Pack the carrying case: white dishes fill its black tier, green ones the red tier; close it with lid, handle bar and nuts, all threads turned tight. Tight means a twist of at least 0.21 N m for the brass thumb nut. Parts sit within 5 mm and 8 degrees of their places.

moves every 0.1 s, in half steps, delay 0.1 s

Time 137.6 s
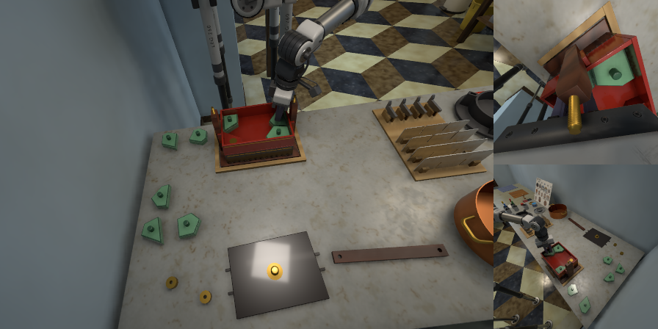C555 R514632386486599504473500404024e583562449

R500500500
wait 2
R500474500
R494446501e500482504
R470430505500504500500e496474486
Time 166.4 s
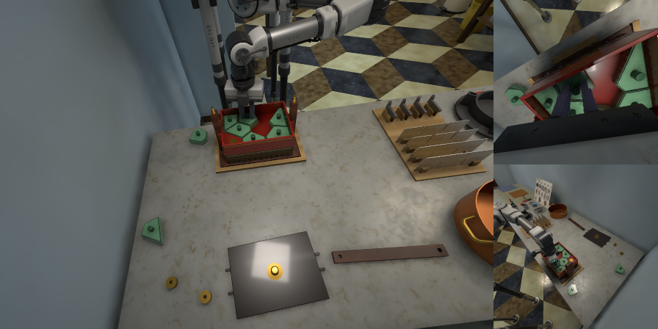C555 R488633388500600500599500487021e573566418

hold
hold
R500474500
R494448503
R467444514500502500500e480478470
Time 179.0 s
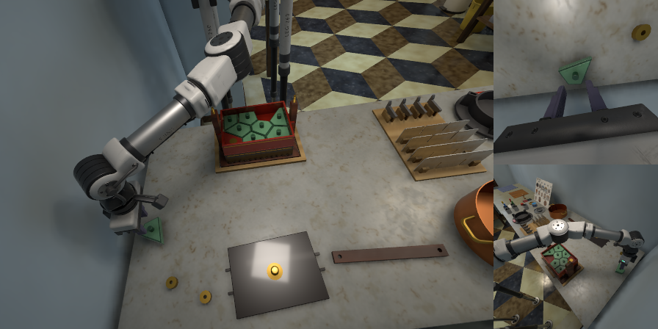C555 R419638299486599497521500402038e483568370

R502542500
R500548500
R500538500
R500528500
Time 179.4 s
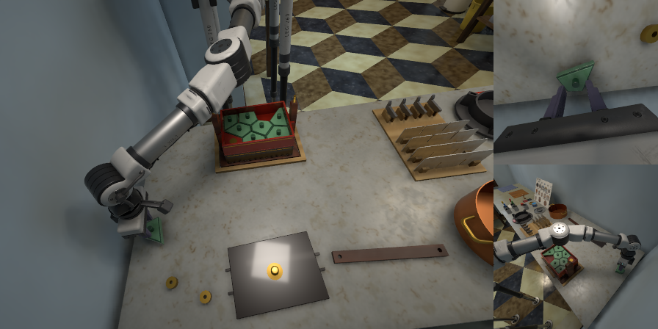C555 R419645299487599497521500402038e482572370

R500520500
hold
hold
R500500500500500500462
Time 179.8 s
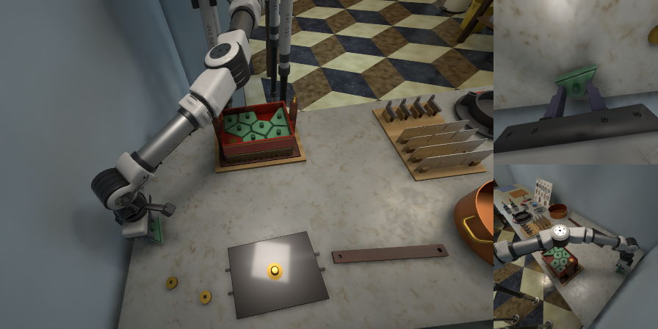C555 R419649299487599497521500402038e481574371

hold
R500500500
hold
hold
hold
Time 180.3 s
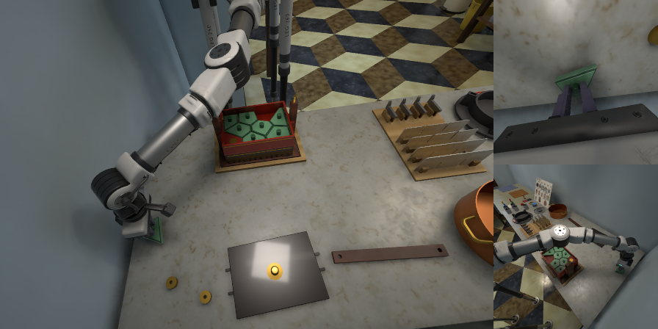C555 R419649299487599497521500402015e481574371

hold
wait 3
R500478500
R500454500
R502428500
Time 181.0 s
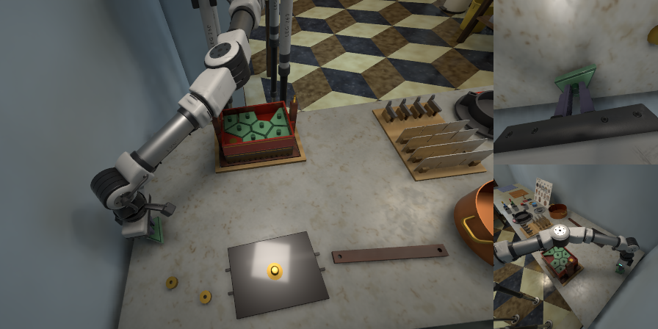C555 R419647299487599497521500402014e482573371

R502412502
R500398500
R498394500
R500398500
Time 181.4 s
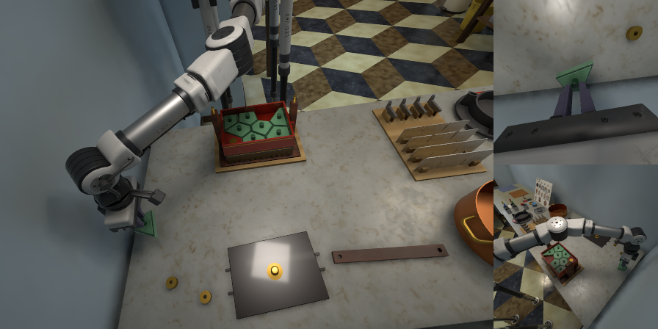C555 R419629299486599497521500402015e484564370

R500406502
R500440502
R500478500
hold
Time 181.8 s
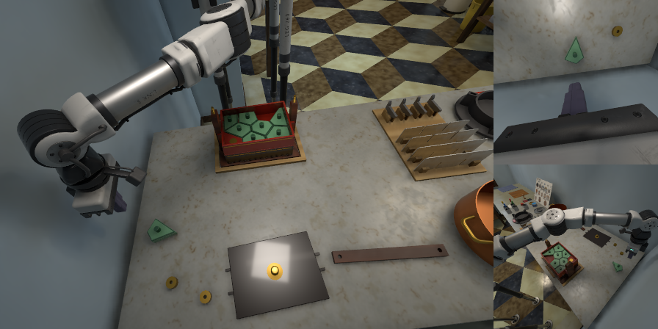C555 R419611299486599497521500402000e483555371

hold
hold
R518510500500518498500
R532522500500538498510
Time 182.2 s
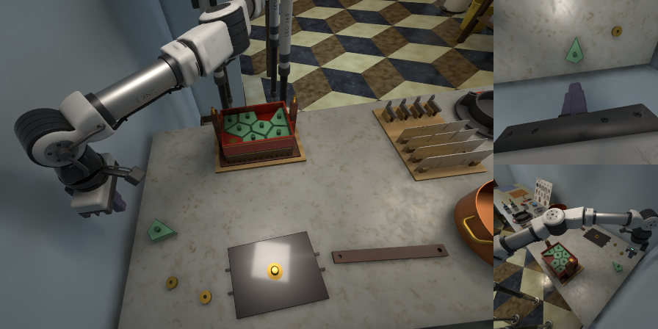C555 R419611299486599497521500402000e483555371

R530534500500560496508
R520538502499578494517
R508536501499588494500
R506534501497588494520
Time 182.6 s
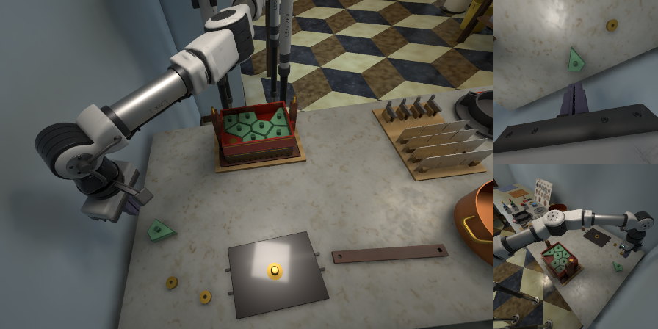C555 R424617299489599502480500402006e484559371

R502534500495590495500
R502536500493592495519
R498536500493594495500
R500536498494594497500
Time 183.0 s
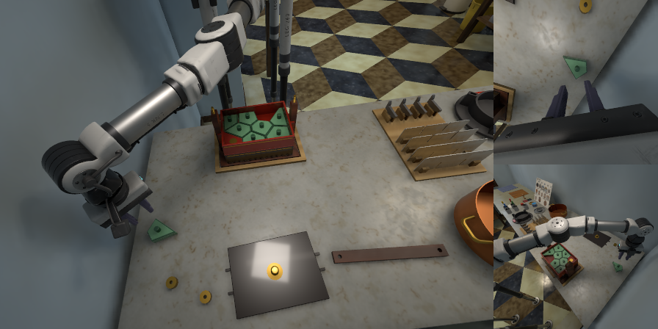C555 R425624299496600505424500435038e478563371

R498540496492592499500
R496544496492588499500
R494542497494564499500
R492538499498538500500
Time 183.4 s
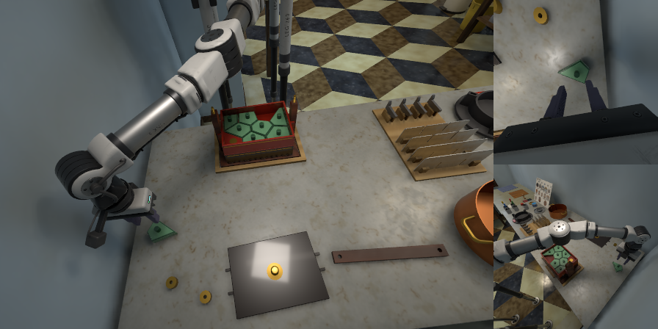C555 R425633299500600501400500497037e478567371

R494524499498516500500
hold
R500500500500500500500
hold
